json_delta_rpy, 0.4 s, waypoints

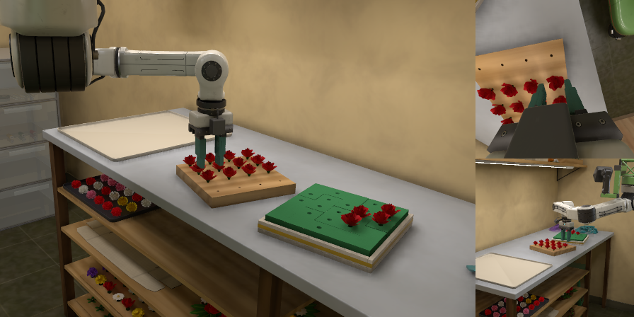R 732 82 86, 0 0 -100, -96 27 0, 38. Base. Camera 9 -755 484, 66 68 -33, 73 -69 4

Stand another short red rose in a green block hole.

{"arm": {"position": {"x": -1.1, "y": 4.0, "z": -1.6}, "rotation": {"roll": 0.1, "pitch": 0.1, "yaw": 0.0}}, "base": {"forward": -0.3, "left": -0.3, "turn_left": 0.0}}
